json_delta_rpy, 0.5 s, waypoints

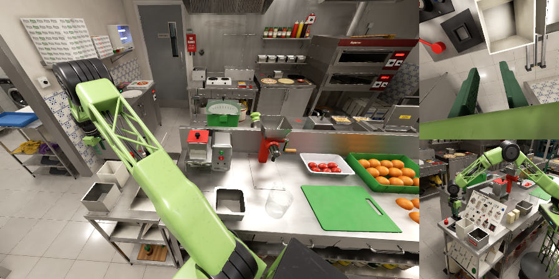R 999 52 218, -1 0 -100, -64 77 0, 36. Camera 1 132 871, 55 -58 -60, -73 -69 0

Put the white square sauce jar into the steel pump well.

{"arm": {"position": {"x": -37.7, "y": -28.8, "z": -71.7}, "rotation": {"roll": 0.0, "pitch": -0.5, "yaw": 0.4}}}
